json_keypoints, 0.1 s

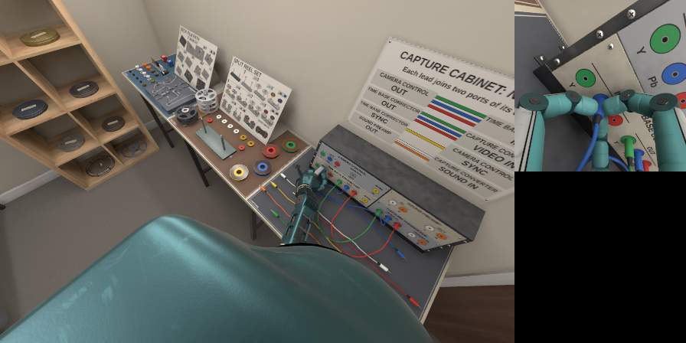R 616 144 917, 98 -7 -17, 2 -87 49, 8, tips 0 -12 135, 11 6 135, -10 6 135. Base. Camera 74 48 1614, 40 37 -84, 68 -73 0
{"arm": {"points": [498.1, 152.4, 937.7, 615.7, 156.3, 910.5, 616.4, 132.2, 924.1], "thumb": [0.0, -12.2, 134.8], "index": [10.5, 6.1, 134.9], "middle": [-10.4, 6.0, 135.0]}, "base": [0.0, 0.0, 0.000]}

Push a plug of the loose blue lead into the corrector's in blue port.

{"arm": {"points": [505.2, 152.2, 935.3, 622.7, 155.3, 907.9, 623.4, 132.8, 920.6], "thumb": [0.0, 5.6, 120.6], "index": [-12.9, -7.2, 111.4], "middle": [12.7, -8.1, 112.6]}, "base": [0.1, 0.0, 0.000]}
